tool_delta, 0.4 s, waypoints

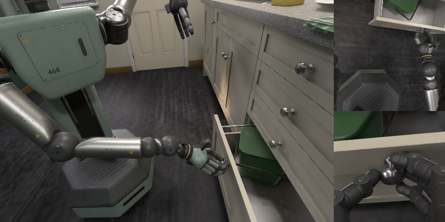R 161 586 437, 87 50 -3, -3 0 -100, 28, tips 0 -20 144, 23 10 143, 0 26 147, -23 15 145. L 78 147 797, 33 90 -29, 1 -30 -95, 126, tips 0 76 145, 23 -74 147, 0 -74 147, -23 -74 147. Camera 810, -6 57 82, 99 10 0

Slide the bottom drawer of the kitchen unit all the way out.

R492502486500500500485t500524489i500497499m500479493r500490496 L500501500500500500500
